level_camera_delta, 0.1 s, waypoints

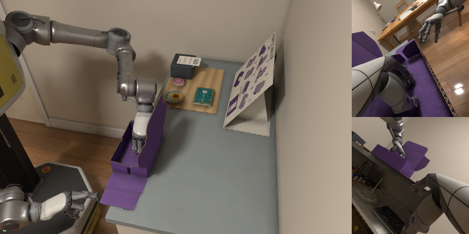R -329 949 561, 67 72 20, 69 -70 20, 104, tips 9 -10 133, 26 112 135, 7 113 135, -10 43 71. L -142 870 774, 0 100 0, 9 0 100, 30, tips 15 -27 133, 26 -74 135, 7 -71 134, -11 -45 62. Base. Camera 1689, 0 68 74, 100 1 0

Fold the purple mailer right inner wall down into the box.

R530490490499503500500t500502500i500499500m500500500r500500499 L500509500500500500486t500493499i499501500m500500500r500500500 B500499500
